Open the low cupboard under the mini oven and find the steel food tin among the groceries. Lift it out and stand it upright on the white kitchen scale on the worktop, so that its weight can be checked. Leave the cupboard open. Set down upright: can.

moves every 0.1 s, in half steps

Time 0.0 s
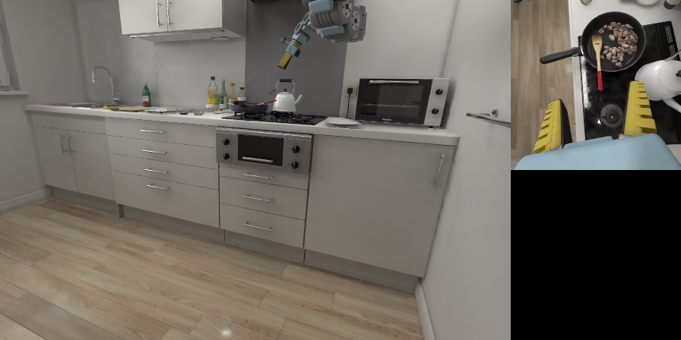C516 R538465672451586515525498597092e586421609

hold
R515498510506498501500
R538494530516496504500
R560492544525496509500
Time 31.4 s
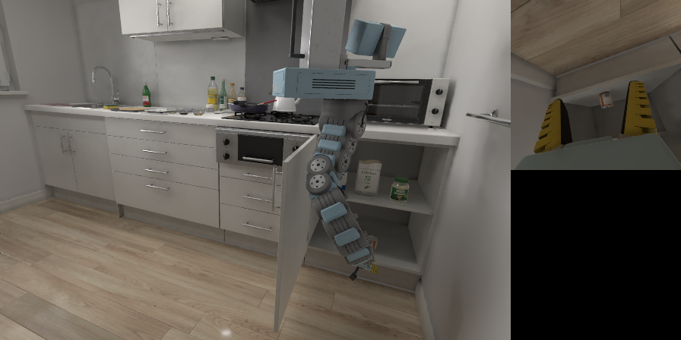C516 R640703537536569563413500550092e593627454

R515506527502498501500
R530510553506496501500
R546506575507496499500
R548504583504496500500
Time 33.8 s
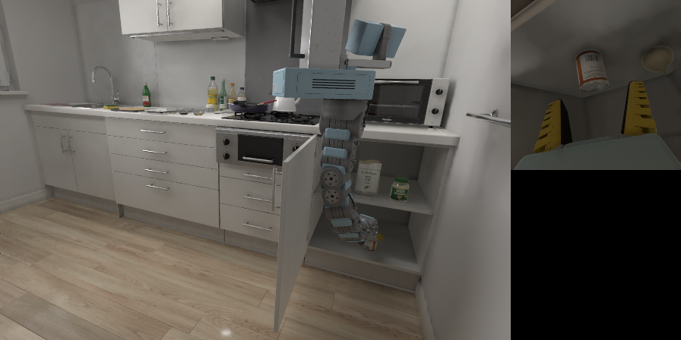C516 R675699604541565564415500553092e617644516

R502500501
hold
hold
hold
R511520508
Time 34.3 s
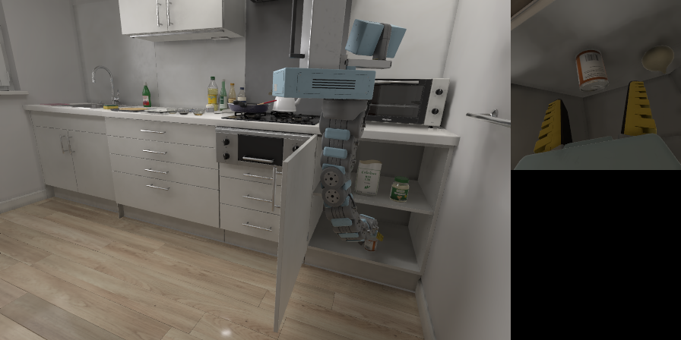C516 R675699604541565564415500553092e617644516

R520542518
R527546531
R525546534
R522542535
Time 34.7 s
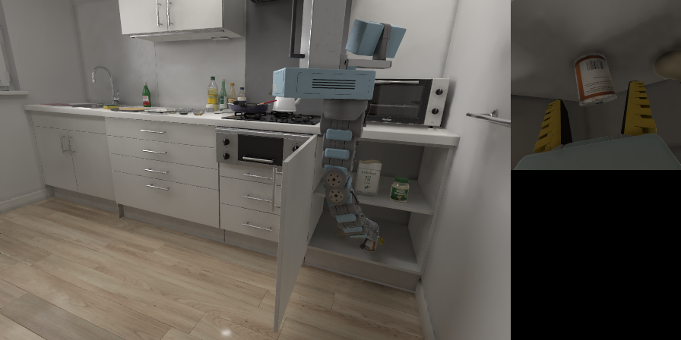C516 R681709611540564565415500553092e623645525

R521534532
R518526526
R514520519
R507514508497502501500
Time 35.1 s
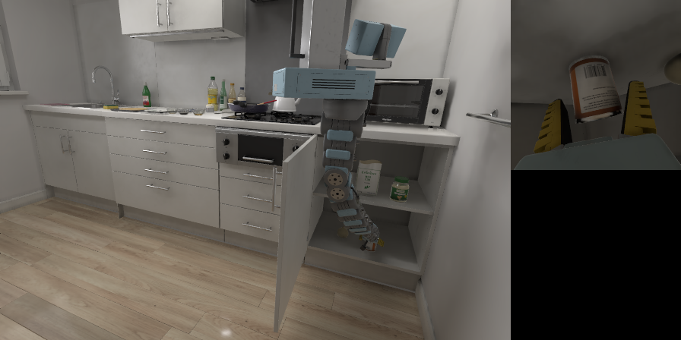C516 R684715616541565565415500553092e627644535

hold
hold
R501502498500500500460
R500502500500500500460
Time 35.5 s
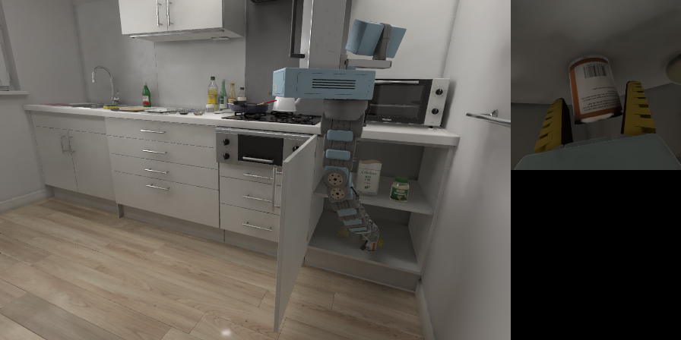C516 R684715616541565564416500554081e627643537

R500502500500500500460
R500500500500500500460
R503500499500500500490
R503500499500500500490
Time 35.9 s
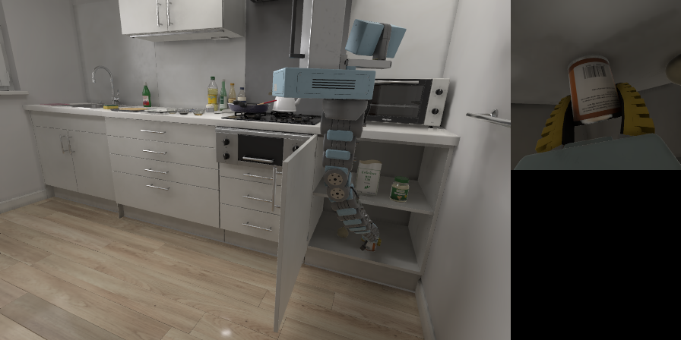C516 R684715616541565564416500554065e627644537

R501500498500500500490
R500500500
hold
hold
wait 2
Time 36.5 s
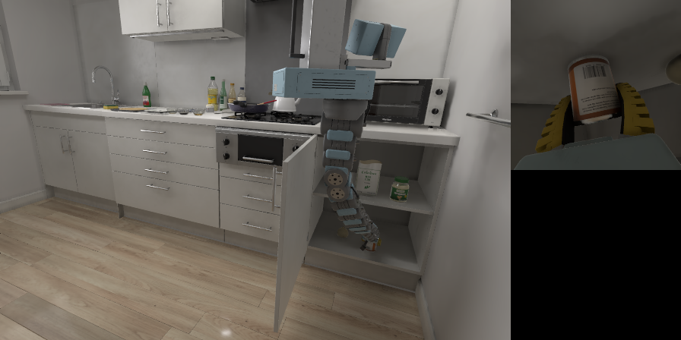C516 R684715616541565564416500554065e627644537

R496482495
R492464486
R480460466
R470464442
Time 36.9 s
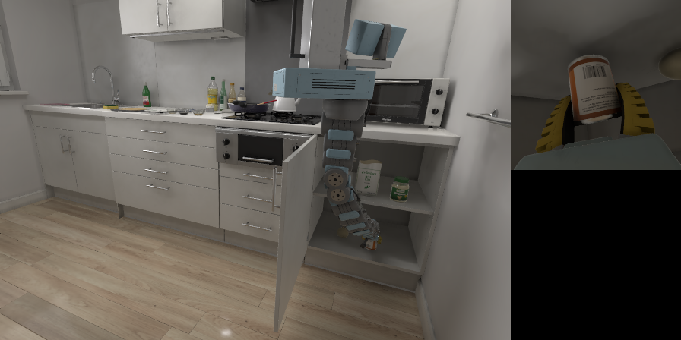C516 R682708611541566563416501554065e626643529

R457470424
R451478414
R452480412
R454482413
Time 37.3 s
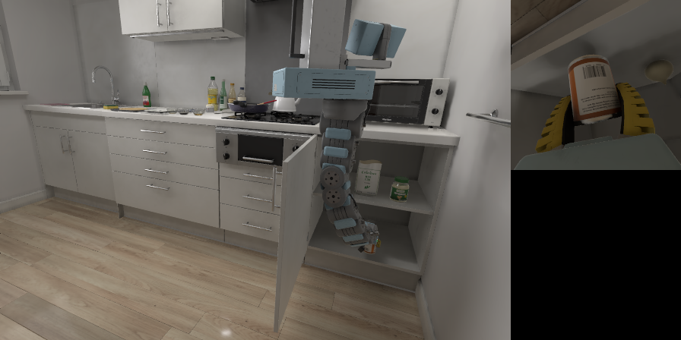C516 R671703592541566563416500554065e617644507

R457482420
R461484429
R467482439
R474480447502502501500
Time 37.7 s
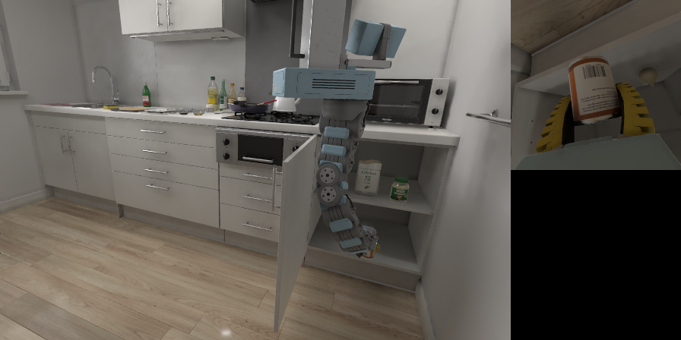C516 R663700576541565564416500554065e609641490

R490472467502504501500
R508460489501506498500
R526442507501506498500
R538430514500506500500
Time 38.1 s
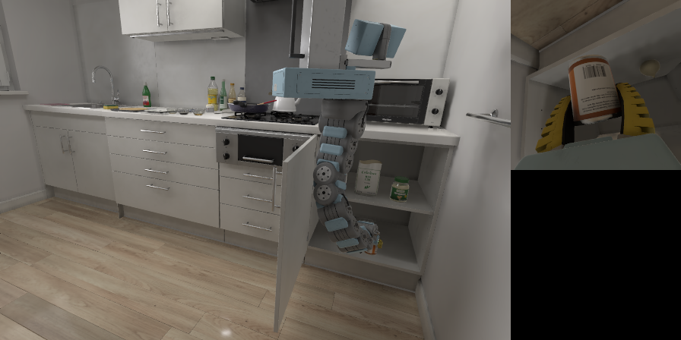C516 R665690574544565562418500558065e607638486

R549416511500506500500
R553410504
R551408494503500499500
R548406483503496499500
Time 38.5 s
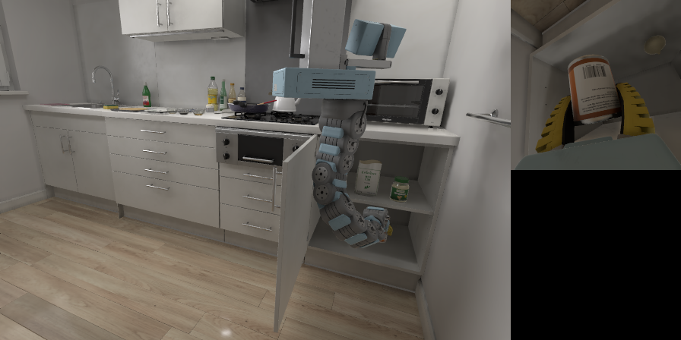C516 R676671574544565561419500559065e616629485

R541414470501494498500
R536422463500492500500
R530428457500488500500e530442457
R529428455503488499500e520454459
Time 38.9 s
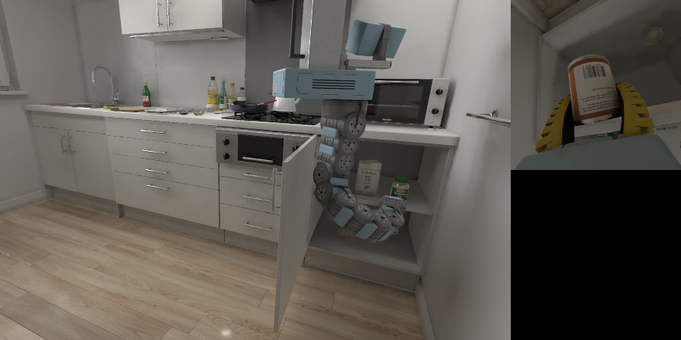C516 R683654565540566564415500553065e626614477

R522428455503486499500e509474466
R520426456501484498500e507486474
R516426459503484499500e513484473
R511430458502486501500
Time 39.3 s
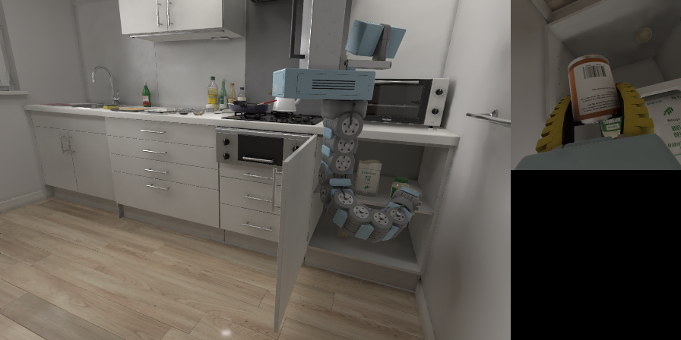C516 R686638555533565568410500543065e628608470

R505432457500486500500
R499438465501488498500
R499448472503490499500
R499470486
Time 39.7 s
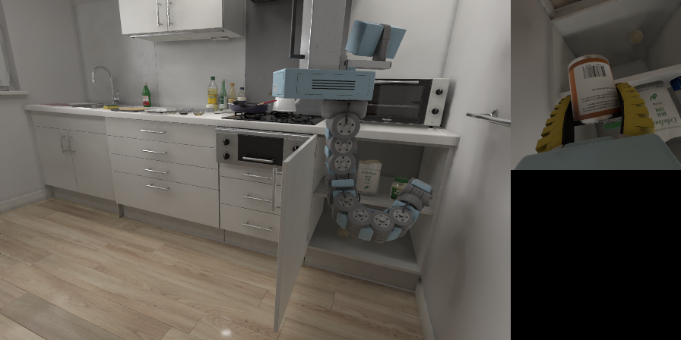C516 R686627548528565571407500536065e630605464

R502488496
hold
hold
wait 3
R502496501
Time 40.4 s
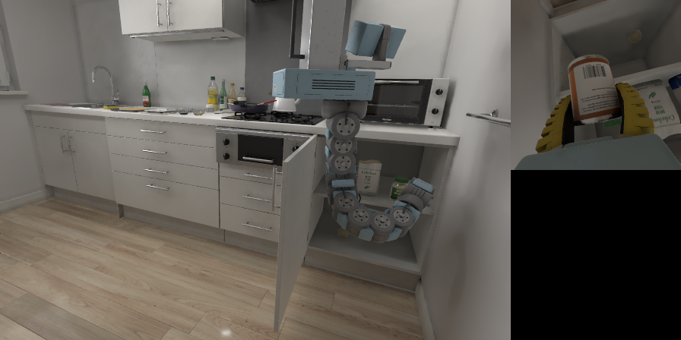C516 R686626548527565571407500536065e630605464

hold
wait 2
R500498500
R500494500
R500490500e502484496
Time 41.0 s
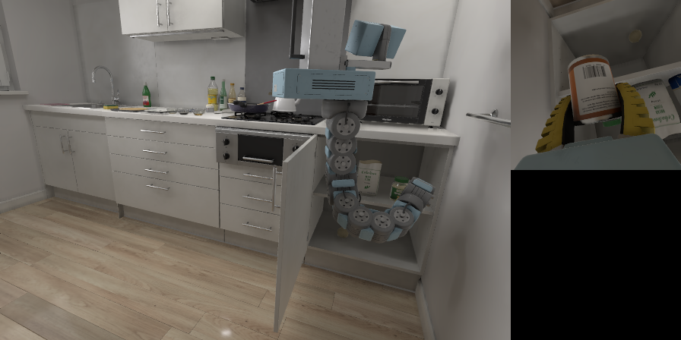C516 R686626548527565571407500536065e630605464

R500482500e501476498
R501476498e502474501
R501472498e502472501
R500466500e502464501
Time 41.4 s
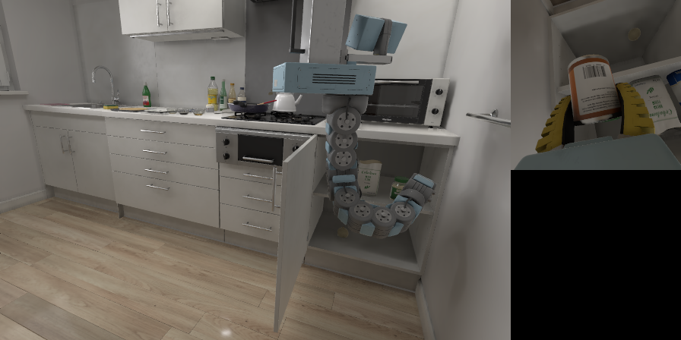C516 R686621548527565571407500536065e630599464

R500458500e502458501
R500452500e503454499
R500448500e507454499
R502448501e507456499
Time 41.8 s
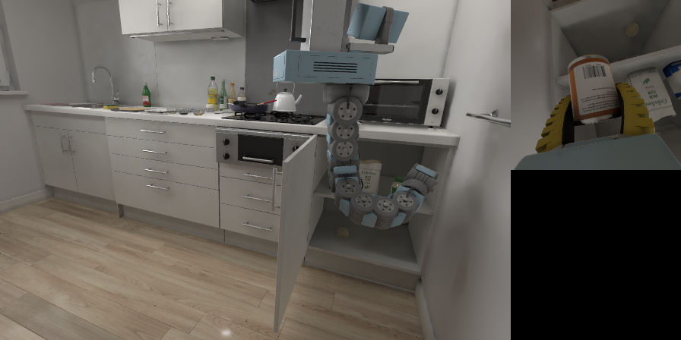C516 R686611548527565571407500536065e631590464

R503454499e504460500
R501460498e502462501
R500462500e500460500
R500460500e502460501
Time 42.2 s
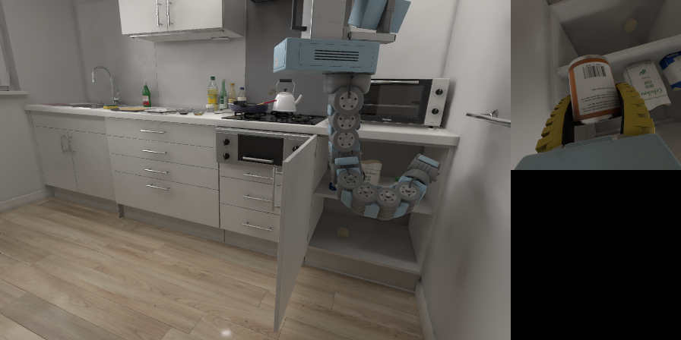C516 R686602548527565571407500536065e631581464

R500460500e502460501
R500460500e502460501
R500460500e502460501
R500456500e502458501
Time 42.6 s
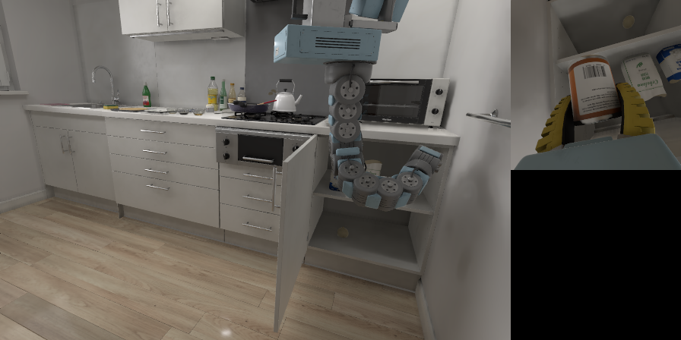C516 R686593548527565571407500536065e631572464

R500458500e502458501
R501458498e502458501
R501458498e502458501
R500454500e502456501
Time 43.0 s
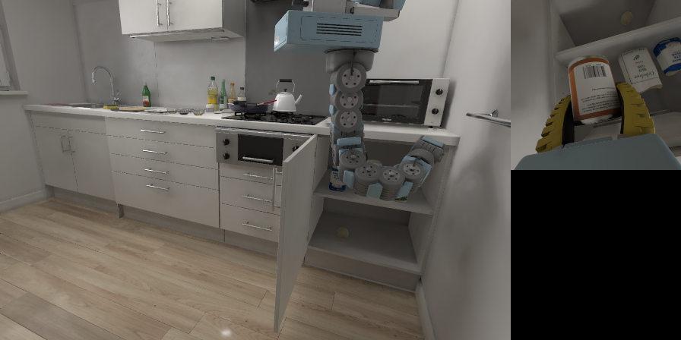C516 R686584548527565571407500536065e631563464

R499456502e502456501
R500456500e503456499
R501456498e503458499
R501458498e502460501
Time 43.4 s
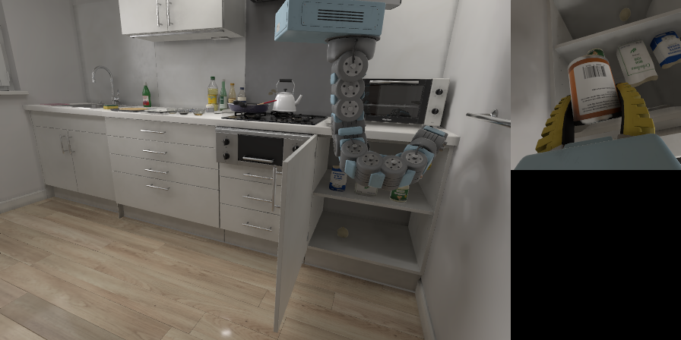C516 R686574548527565571407500536065e631553464

R500460500e502460501
R500460500e502460501
R500456500e502458501
R500458500e502456501
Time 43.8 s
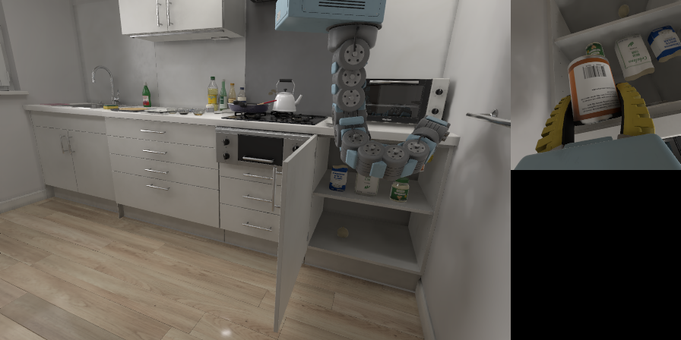C516 R686566548527565571407500536065e631545464

R500456500e502456501
R500454500e502456501
R500454500e503456499
R500460500e503460499
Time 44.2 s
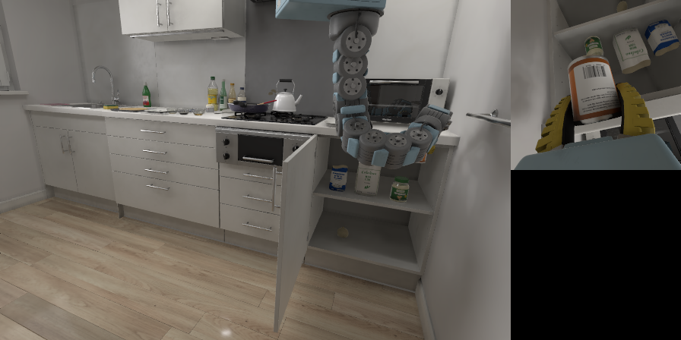C516 R686556548527565571407500536065e631535464

R501464498e502464501
R503462499e502462501
R500458500e502458501
R500456500e502456501
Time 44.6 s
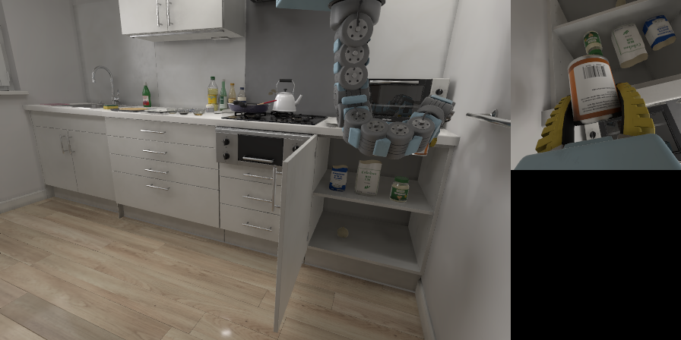C516 R686548548527565571407500536065e631527464

R500454500e502456501
R500454500e503456499
R500458500e503458499
R500460500e502460501
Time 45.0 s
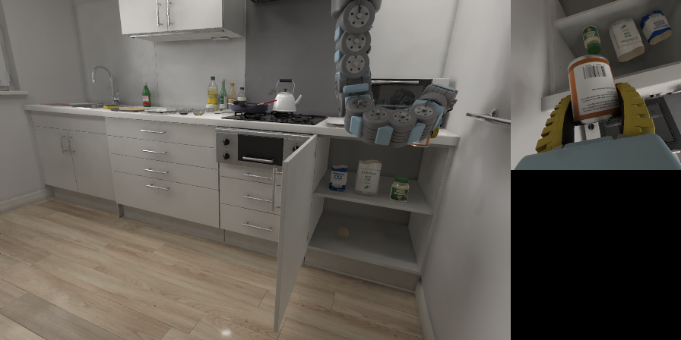C516 R686538548527565571407500536065e631517464

R500460500e502460501
R500460500e502460501
R501464498e500462500
R501468498e497464501
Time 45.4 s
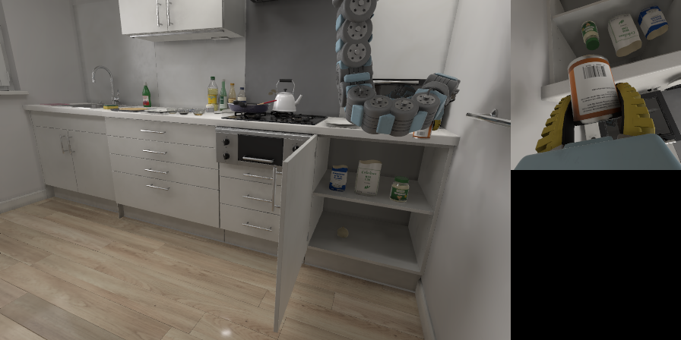C516 R686530548527565571407500536065e631509464

R500474500e499470502
R499482502e499480502
R500488500
hold
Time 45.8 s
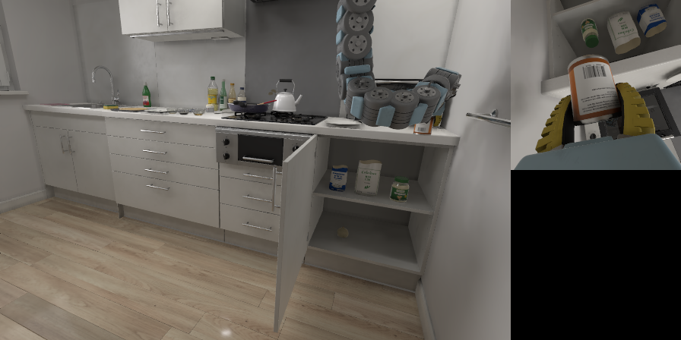C516 R686527548527565571407500536065e630504464

hold
hold
hold
B497502499
B493505498
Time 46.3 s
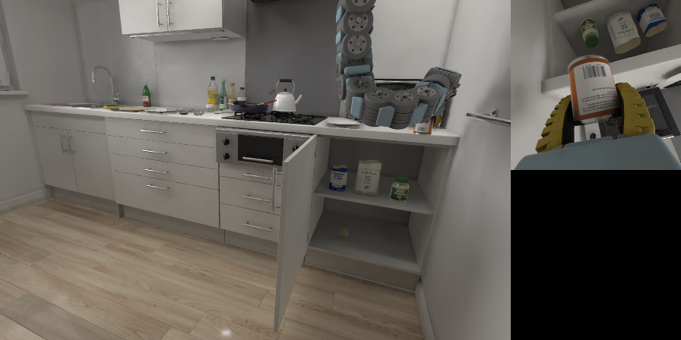C516 R685526548527565571407500536065e630504464

R499498502 B488508497
B483510495
B478512494
B473515493
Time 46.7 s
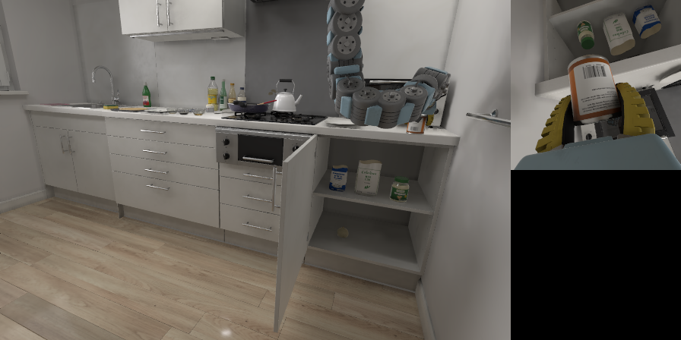C516 R677526550528565571407500538065e622504466

B469517492
B466519491
B462521490
B457523488
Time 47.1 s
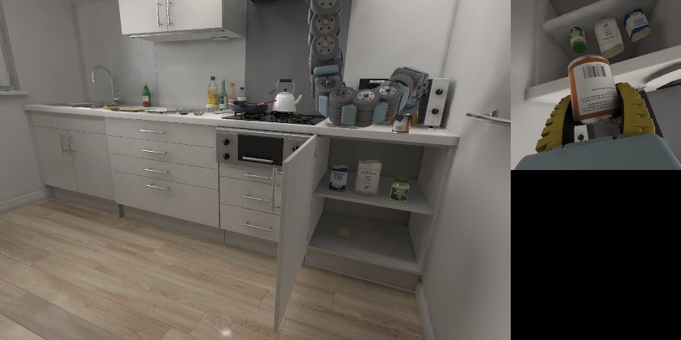C516 R662526553531565570408500540065e605504471

B453525487
B450526487
B447526486
B444527485
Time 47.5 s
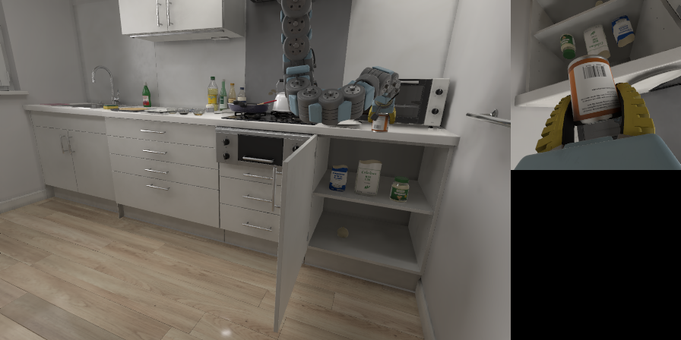C516 R640526557533565568410500544065e581504477

B441528485
B439528485
B437528484
B435528483
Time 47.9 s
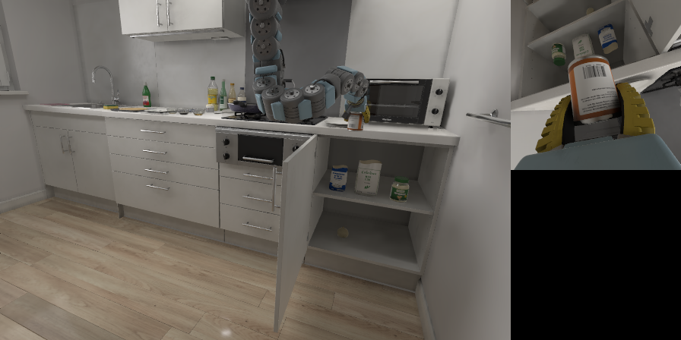C516 R614526562537565567413500548065e551504485

B433528483
B432528483
B431527483
B431525483
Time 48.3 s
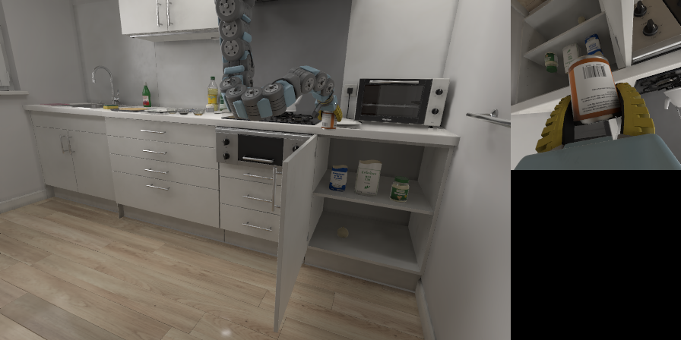C516 R585526567540565565415500553065e519504494

B432524483
B432523483
B433522483
B435521484
